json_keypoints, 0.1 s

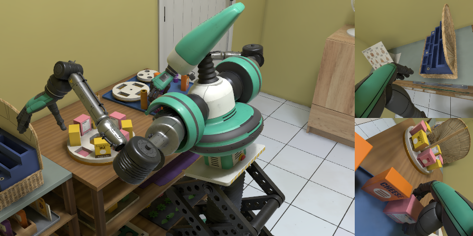R 503 -232 836, 34 -3 -94, 8 100 0, 57, tips 15 11 124, 24 82 125, 6 83 126, -9 40 66, -21 39 59. L 359 490 1088, -1 0 -100, -81 -59 1, 96, tips 15 12 123, 21 -106 124, 4 -106 125, -13 -107 122, -28 -104 102. Base. Camera -585 1079 1753, 51 -69 -52, -80 -60 2
{"right": {"points": [462.1, -228.2, 948.8, 499.9, -269.9, 836.2, 505.9, -193.4, 835.9], "thumb": [15.2, 11.1, 124.5], "index": [23.7, 82.5, 125.4], "middle": [6.5, 83.1, 125.7], "ring": [-9.4, 40.0, 65.9], "little": [-21.3, 39.0, 59.4]}, "left": {"points": [360.5, 490.1, 1207.6, 312.2, 456.2, 1088.1, 406.2, 524.2, 1087.2], "thumb": [15.1, 12.0, 123.1], "index": [21.1, -105.7, 124.2], "middle": [4.0, -106.2, 125.3], "ring": [-12.5, -106.9, 121.5], "little": [-28.1, -104.4, 102.2]}, "base": [0.0, 0.0, 0.000]}

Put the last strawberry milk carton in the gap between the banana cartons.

{"right": {"points": [462.7, -228.1, 948.6, 500.7, -266.4, 836.0, 506.1, -197.0, 835.7], "thumb": [15.2, 16.6, 124.5], "index": [23.7, 77.0, 125.4], "middle": [6.5, 77.1, 125.7], "ring": [-9.5, 39.7, 65.2], "little": [-21.1, 39.0, 59.0]}, "left": {"points": [360.7, 490.1, 1207.5, 312.4, 456.3, 1087.9, 406.4, 524.3, 1087.0]}, "base": [0.2, 0.0, 0.000]}
